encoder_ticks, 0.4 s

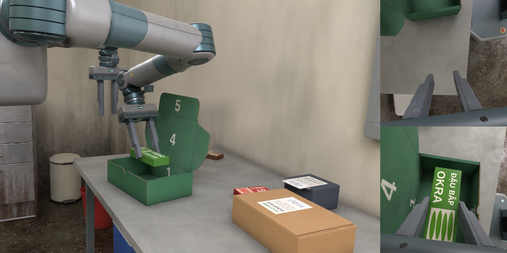R joints 86 -3 -112 96 -91 98 10, 471 3 115, 0 -50 -87, -100 0 0, 57. L joints 88 58 -93 131 86 -87 -17, 460 275 216, 0 0 -100, -100 0 0, 40. Torso joints 790. Base. Camera -157 -1009 434, 61 77 -19, 79 -61 4
3031,2010,775,3139,1015,3164,2166,57,3048,2705,994,3535,3026,1053,1852,40,790,0,0,2048

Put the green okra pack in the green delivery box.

2969,1995,730,3084,960,3126,2152,55,3048,2705,994,3535,3026,1053,1852,40,791,0,0,2048
